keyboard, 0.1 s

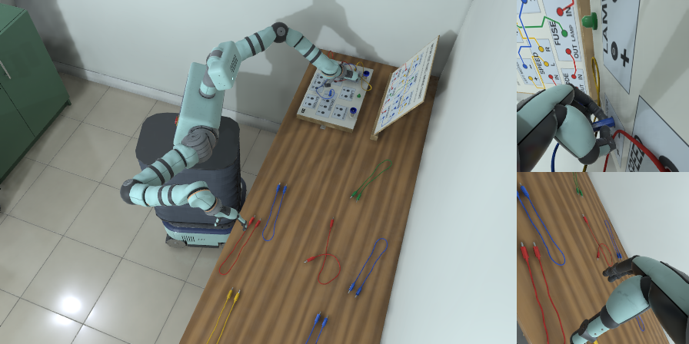R -115 1430 771, -2 99 -15, 100 1 -7, 81, tips 13 -10 103, 18 89 104, 3 90 105. L 455 1583 1683, 30 67 68, -93 6 36, 1, tips 12 -28 89, 15 -46 93, 5 -38 53. Base. Camera 1621, -1 82 57, 100 1 0

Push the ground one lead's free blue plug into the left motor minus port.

L> r2 s1 x1 thumb -4 11 5 index -3 -13 8
